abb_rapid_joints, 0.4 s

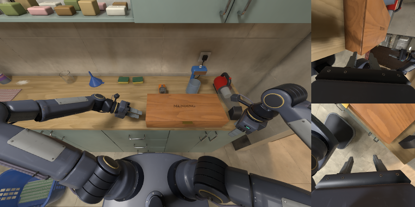R joints 119 41 135 118 -46 100 -25, 242 -363 202, 0 0 -100, 71 -70 0, 60. L joints 51 27 46 121 26 48 -26, 363 102 126, 0 -85 -52, 1 -52 85, 36. Torso joints 506. Base. Head 0 53. Camera 46 0 652, 61 0 -80, 0 -100 0
T_ROB_R: MoveAbsJ [118.9,41.0,135.2,118.4,-46.2,100.2,-24.7], vmax, fine, tool0;
T_ROB_R: g_MoveTo 60.4;
T_ROB_L: MoveAbsJ [51.3,26.7,46.2,121.2,26.3,48.3,-25.7], vmax, fine, tool0;
T_ROB_L: g_MoveTo 35.9;
Set_torso [505.8];
Set_base [0.0,0.0,0.0];
Set_head [0.1,52.6];

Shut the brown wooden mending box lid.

T_ROB_R: MoveAbsJ [118.8,41.0,135.0,118.4,-46.2,100.1,-24.8], vmax, fine, tool0;
T_ROB_R: g_MoveTo 81.4;
T_ROB_L: MoveAbsJ [55.5,10.0,45.3,120.8,22.7,59.7,-22.5], vmax, fine, tool0;
T_ROB_L: g_MoveTo 66.9;
Set_base [0.0,0.3,0.0];
